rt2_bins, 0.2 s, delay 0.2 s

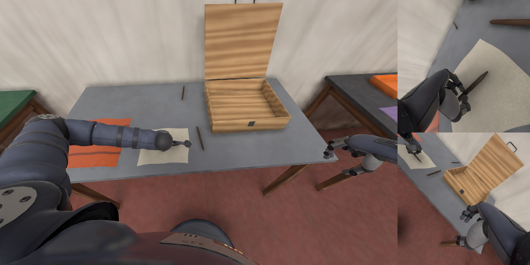R 410 -330 1055, 0 0 -100, 82 57 0, 39, tips 15 20 124, 24 74 125, 6 74 125, -10 40 66, -22 39 60. L 458 301 820, -10 30 -95, -94 -33 0, 2, tips 18 -33 107, 19 -56 108, 7 -44 66, -10 -42 59, -21 -40 53. Base. Head 15 52. Camera 124 20 1439, 59 16 -79, 26 -97 0

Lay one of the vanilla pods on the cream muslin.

0 128 128 128 128 128 128 150 128 128 128 128 128 128 128 128 128 128 128 128 128 128 128 128 128 126 128 128 128 255 128 128 128 128 128 128 128 128 129 128 128 128 128 128 128 128 128 128 128 128
